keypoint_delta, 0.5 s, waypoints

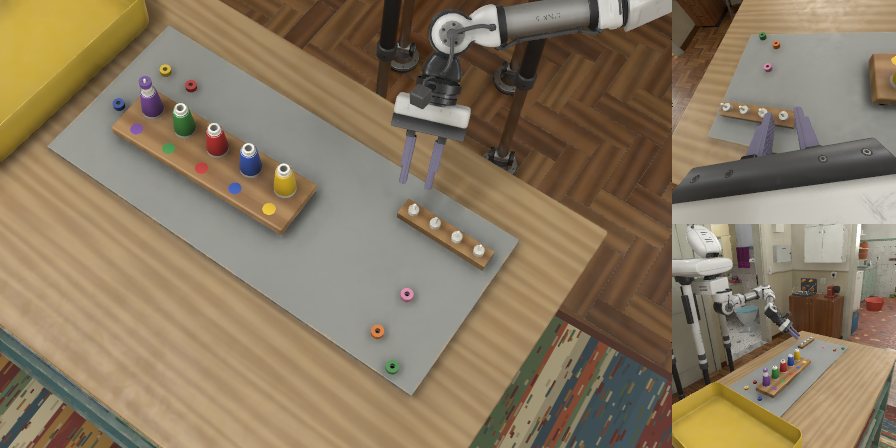R 140 1233 693, -19 66 -72, -97 0 25, 28. Camera 1319, 1 90 45, 100 -1 0

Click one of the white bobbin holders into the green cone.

R504512494502500500502500499
